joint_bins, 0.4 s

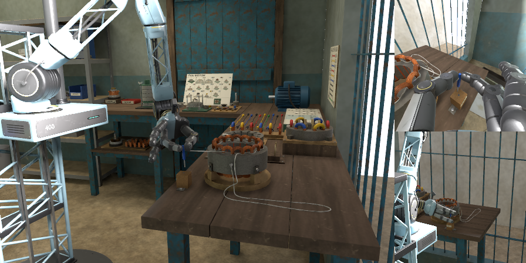R joints -24 44 15 132 -97 81 -95, 598 93 133, 64 -71 -30, -75 -67 -2, 3, tips 0 -16 176, 30 94 176, 0 11 177, -30 97 176. Torso joints 497. Base. Camera 1075 -780 406, -42 88 -22, 90 43 -3

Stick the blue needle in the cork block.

119 133 120 127 128 132 131 0 128 128 128 128 128 128 128 128 128 128 128 128 128 128 128 128
